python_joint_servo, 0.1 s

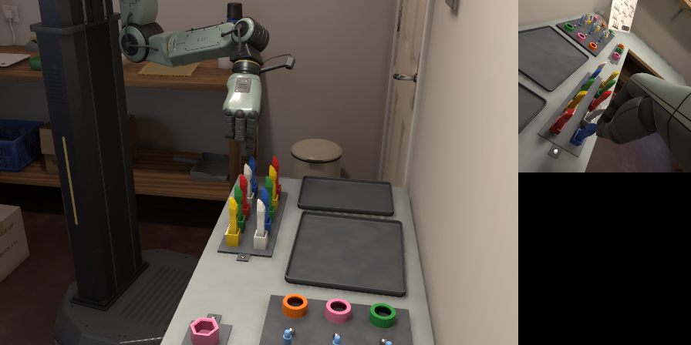R joints 12 -6 111 -34 -89 64, 450 -186 131, 0 0 -100, 18 -98 0, 0, tips 18 49 149, 22 63 150, 8 52 86, -13 49 76. Torso joints 782. Base. Camera 864 -1290 617, -30 85 -42, 94 34 1
arm.servo_j([0.204, -0.100, 1.934, -0.593, -1.559, 1.111])
arm.gripper.move(0.000)
arm.move_thumb(0.018, 0.049, 0.149)
arm.move_index(0.022, 0.063, 0.150)
arm.move_middle(0.008, 0.052, 0.086)
arm.move_ring(-0.013, 0.049, 0.076)
torso.move(0.782)
base.move(0.000, 0.000, 0.000)

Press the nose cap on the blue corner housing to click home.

arm.servo_j([0.181, -0.040, 1.899, -0.600, -1.593, 1.114])
arm.move_thumb(0.021, 0.059, 0.146)
arm.move_index(0.024, 0.054, 0.147)
arm.move_middle(0.008, 0.052, 0.084)
arm.move_ring(-0.013, 0.050, 0.075)
